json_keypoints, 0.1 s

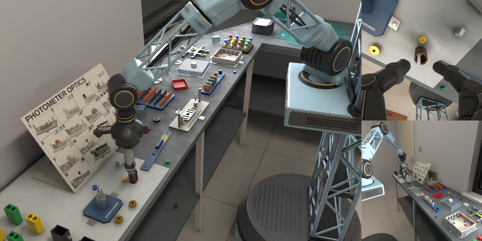R 654 470 88, 1 -3 -100, 35 -93 3, 40, tips 0 -33 176, 30 124 157, 0 31 178, -30 124 157. Base. Camera 255 1297 888, 22 -79 -58, -97 -25 -1
{"arm": {"points": [652.7, 473.9, 207.5, 643.2, 498.1, 86.6, 664.4, 442.2, 88.6], "thumb": [0.0, -32.6, 175.9], "index": [30.3, 124.4, 156.8], "middle": [0.0, 30.5, 178.2], "ring": [-30.3, 124.5, 156.8]}, "base": [0.0, 0.0, 0.000]}

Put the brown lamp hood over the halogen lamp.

{"arm": {"points": [654.7, 473.6, 207.2, 645.5, 497.8, 86.3, 666.7, 442.2, 88.3], "thumb": [0.0, -32.7, 175.8], "index": [30.3, 123.7, 157.6], "middle": [0.0, 30.6, 178.1], "ring": [-30.3, 123.8, 157.6]}, "base": [0.2, 0.0, -0.001]}
